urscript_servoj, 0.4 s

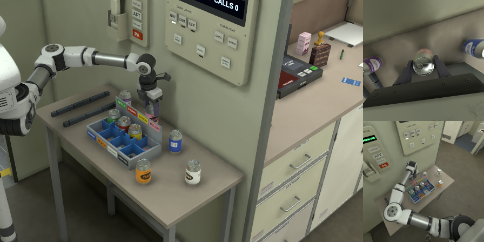R joints -50 98 88 98 89 87 126, 792 12 106, 15 3 -99, 11 -99 -1, 51. Torso joints 630. Base. Camera -72 -1359 1152, 49 67 -56, 82 -57 4
servoj([-0.8779, 1.7174, 1.5290, 1.7164, 1.5458, 1.5129, 2.1907])
rq_move(137)
set_torso([0.630])
set_base([0.000, 0.000, 0.0000])

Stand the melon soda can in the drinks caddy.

servoj([-0.8737, 1.8120, 1.4029, 1.6918, 1.4220, 1.6078, 2.3434])
rq_move(158)
